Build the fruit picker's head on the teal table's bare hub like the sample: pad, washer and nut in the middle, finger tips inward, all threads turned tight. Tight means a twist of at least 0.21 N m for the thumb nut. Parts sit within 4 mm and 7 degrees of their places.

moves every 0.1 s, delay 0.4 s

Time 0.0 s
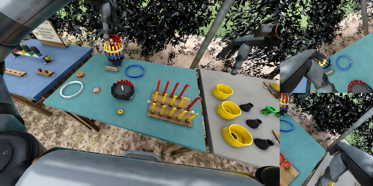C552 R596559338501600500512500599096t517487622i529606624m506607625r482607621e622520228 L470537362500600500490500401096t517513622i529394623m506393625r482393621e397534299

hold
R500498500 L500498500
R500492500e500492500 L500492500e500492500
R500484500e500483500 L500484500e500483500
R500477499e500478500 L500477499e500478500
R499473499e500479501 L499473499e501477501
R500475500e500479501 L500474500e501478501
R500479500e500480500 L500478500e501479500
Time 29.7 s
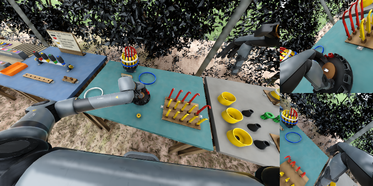C552 R596559338501600500512500599096t517487622i529606623m506607625r482607621e623520228 L500634352500600500447500415050t517487623i527420624m506421624r486457557e405588293

Lt500499500i500501500m500501500
L500500500t500501500i500499500m500499500
L499498500t500502500i500498500m500498500
L496488501t500502500i500497500m500497500
L490477502t500503500i500497500m500497500
L479472505t500507500i501493500m500492500r500501503
L468475507m500492500r500502506
L462487508r500503507
L463500508m500497500r500502506
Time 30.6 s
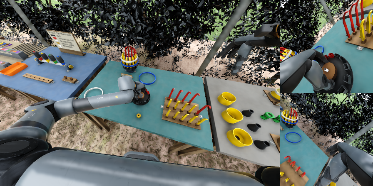C552 R596559338501600500512500599096t517487622i529606623m506607625r482607621e622520228 L499632352500600500447500415054t517489623i527417625m506419624r486457557e404587293

L475505506r500501504e485488489
L487505503
L495503502
Lr500500501
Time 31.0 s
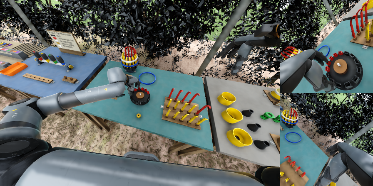C552 R596559338501600500512500599096t517487622i529606623m506607625r482607621e622520228 L487623354500600500447500415068t517496623i527411625m506411624r487459562e395579289

hold
hold
hold
Lt500502501i500497501m500505499
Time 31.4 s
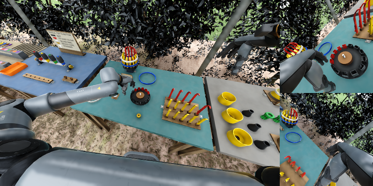C552 R596559338501600500512500599096t517487622i529606623m506607625r482607621e622520228 L480625356500600500447500415069t517496623i527411625m506410624r487460566e391576286

Lt500507501i501492501m500522491
Lt500512500i501488500m500541470
Lt500513498i501488498m500538457
Lt501510498m500522462
hold
Lm500501492
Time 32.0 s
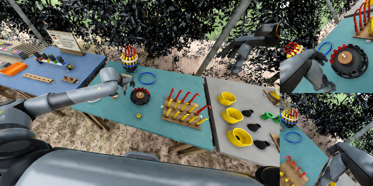C552 R596559338501600500512500599096t517487622i529606623m506607625r482607621e622520228 L480625356500600500447500415070t517498624i528408625m506413624r487460567e391576286

Lt500501500
hold
Lm500501500
Lt500497501i500501500
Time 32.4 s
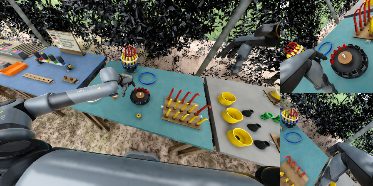C552 R596559338501600500512500599096t517487622i529606623m506607625r482607621e623520228 L480625356500600500447500415069t517512622i529398625m506456577r487460567e391576286

L500499499t500492502i500506500
Lt499487502i499509500
L500499500i499508499
Lt500490497i500508494
Lt500490492i499510488
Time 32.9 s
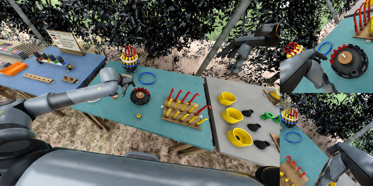C552 R596559338501600500512500599096t517487622i529606623m506607625r482607621e622520228 L480625356500600500447500415068t517513622i528400625m506456575r487460567e391576286

Lt500489488i499512485
Lt500489488i500505493
L500499500t500496499i500501501m500500499r500500499
L499495500500501500500t500500498i500500497r500499500
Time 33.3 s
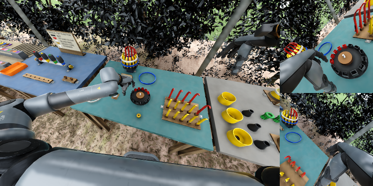C552 R596559338501600500512500599096t517487622i529606623m506607625r482607621e622520228 L480624356500600500447500415049t517499624i527411624m506457575r487460567e391576286

L497491501500503500500t500500498i500500499
L491492503500509500500t500498498i500502499
L483498504500517500500t500500497i500501498m500500501
L475512506500525500500t500501500i500500499
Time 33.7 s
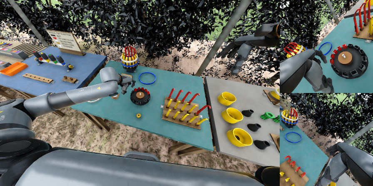C552 R596559338501600500512500599096t517487622i529606623m506607625r482607621e622520228 L480624356500600500447500415031t517486612i527421613m506457575r487460566e391576286

L469524508500530499500t500498500i500502499m500500499r500500499e491476497
L466529510500532499500t500501500i500499500m500499500r500501500
L466528511501532499500t500498499i500502499m500500499r500501499
L469528509501532499500t501496499i500504499m500500497r500500497
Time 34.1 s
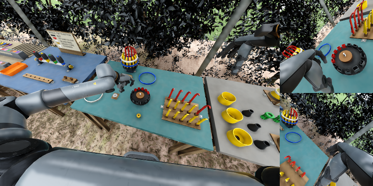C552 R596559338501600500512500599096t517487622i529606623m506607625r482607621e622520228 L476622357500600500436500423030t517486611i527422611m506457574r487459567e388570285

L471528507500531499500t500501499i500499499m500500499r500500499
L474528506500528499500t500500498i500499499m500500501r500500502
L481526505500521499500i500498500
L490525503500512500500
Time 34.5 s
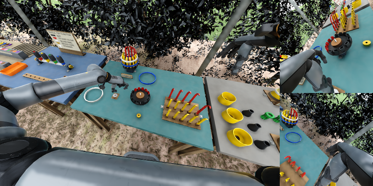C552 R596559338501600500512500599096t517487622i529606623m506607625r482607621e623520228 L462633361500600500409500460030t517486610i527423610m506456575r487460566e386564285

L496517501500506501500
hold
hold
hold
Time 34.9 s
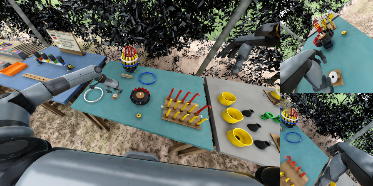C552 R596559338501600500512500599096t517487622i529606623m506607625r482607621e623520228 L452645364503600499400503498028t517485608i527423609m506456574r487460567e392571290

hold
Lt500499500i500501500
L498500501
L497501501t500496500i500504499m500500499r500500498
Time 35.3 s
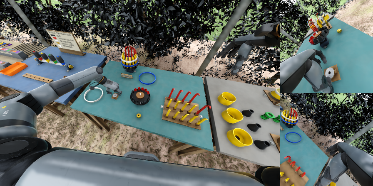C552 R596559338501600500512500599096t517487622i529606623m506607625r482607621e622520228 L450649364502600499400502503028t517485608i527423609m506456575r487460567e394574291

L497503501t500498500i500502500m500500501r500500499
L498504500t500498499i500502499m500500499
L499505500t500500499i500499500m500500501r500500501
L500505500t499500500i500500501
L500505500t500500501i500500501
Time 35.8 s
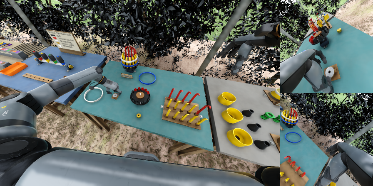C552 R596559338501600500512500599096t517487622i529606623m506607625r482607621e622520228 L450649364502600499400502503027t517484608i527424609m506456575r487460567e394574291

L500505500
L501506499
L501506499
L500505500
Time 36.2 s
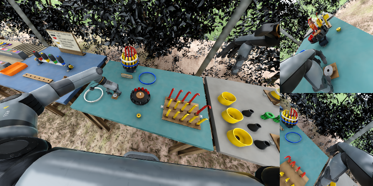C552 R596559338501600500512500599096t517487622i529606623m506607625r482607621e623520228 L449651365502600499400502503024t517482607i527426609m506456575r487460567e395575291

L499505500
L500505500
L500505500
L500500500
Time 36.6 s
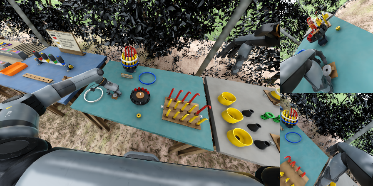C552 R596559338501600500512500599096t517487622i529606623m506607625r482607621e622520228 L450654364502600499400502503024t517482608i526426609m506456575r487460567e395576292

Lt499500500
hold
hold
hold
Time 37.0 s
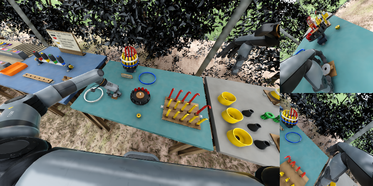C552 R596559338501600500512500599096t517487622i529606623m506607625r482607621e623520228 L449655365502600499400502503024t518482608i526426609m506456575r487460567e396577292

hold
Lt501497500i500503500
L501500500t500495500i499505500
Li499505500
Lt500497500i500505500
Lt501501500i500502499m500500499
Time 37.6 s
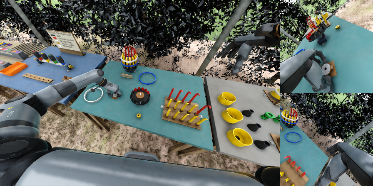C552 R596559338501600500512500599096t517487622i529606623m506607625r482607621e622520228 L449655365502600499400502503023t517481608i526426609m506456575r487460567e396577292

Lm500500497r500500498
Lr500500497
Lt500497499i500502499m500500497
Lm500500498r500500498
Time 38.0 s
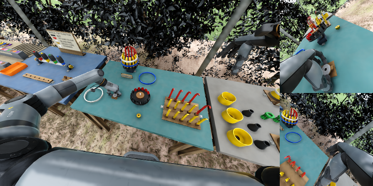C552 R596559338501600500512500599096t517487622i529606623m506607625r482607621e622520228 L450655365502600499400502503018t517478608i526430610m506456575r487460567e396577292

Lm500500498r500499498
hold
L500499500t500499500
hold
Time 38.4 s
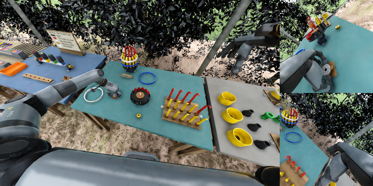C552 R596559338501600500512500599096t517487622i529606623m506607625r482607621e623520228 L449655365502600499400502503019t518479608i526431609m506456572r487460564e396577292

hold
hold
L500494500
L501486499
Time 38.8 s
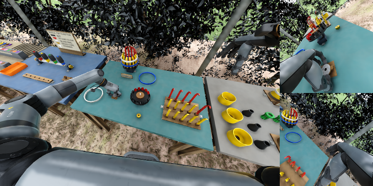C552 R596559338501600500512500599096t517487622i529606623m506607625r482607621e622520228 L449655365502600499400502503018t517478607i526431609m506456570r487459562e396577292

L505474498
L509465497500501500500
L516462496500503500500
L523463494500504500500
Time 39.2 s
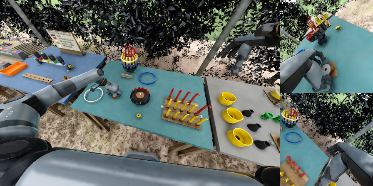C552 R596559338501600500512500599096t517487622i529606623m506607625r482607621e623520228 L450653365502600499400502503018t517478608i526431609m506456570r487459562e396577291

L529467493500504500500
L534469492500504499500e503490508
L537474491500505499500e507491512
L539480490500506500500e510498512
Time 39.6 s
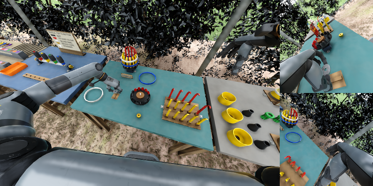C552 R596559338501600500512500599096t517487622i529606623m506607625r482607621e623520228 L455639363502600500400502506018t517478608i526431609m506456570r487459562e393571291

L542488489500506500500e514505513
L544495490500506499500e517505515
L544501489500507499500
L544503489500507500500
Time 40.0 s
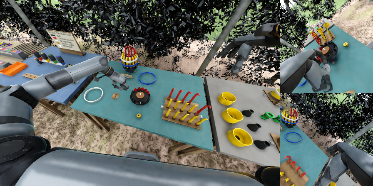C552 R596559338501600500512500599096t517487622i529606623m506607625r482607621e623520228 L470627359502600500401502513018t517478608i526431609m506456570r487459562e394567294

L540503490500505500500
L534503491501504499500
L522507494501503499500
L511510497500502500500
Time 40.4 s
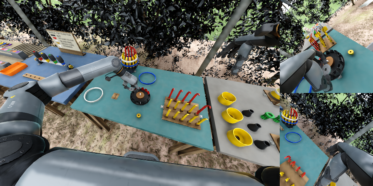C552 R596559338501600500512500599096t517487622i529606623m506607625r482607621e623520228 L488625355502600499403502522018t517478608i526431609m506456570r487459562e401569301

L503508499
hold
hold
hold
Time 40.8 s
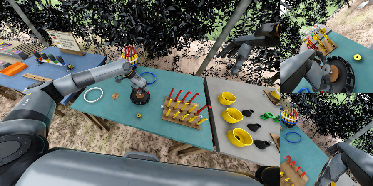C552 R596559338501600500512500599096t517487622i529606623m506607625r482607621e622520228 L501628352502600500404502528018t517478608i526431609m506456570r487459562e409573305

hold
L500500500
L500502500
L499503500
L499503500
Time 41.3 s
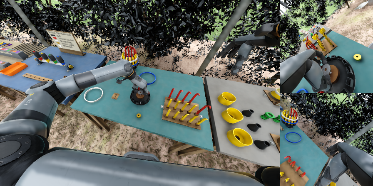C552 R596559338501600500512500599096t517487622i529606623m506607625r482607621e622520228 L501629352502600500404502528018t517478608i526431609m506456570r487459562e410574306

L499503500
L499505500
L500506500
L500505500
L500505500
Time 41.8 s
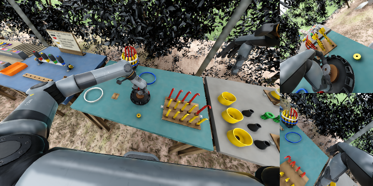C552 R596559338501600500512500599096t517487622i529606623m506607625r482607621e622520228 L501630352502600500404502528018t517478608i526431609m506456570r487459562e410574305

L500505500
L500506500
L500506500
L500504500
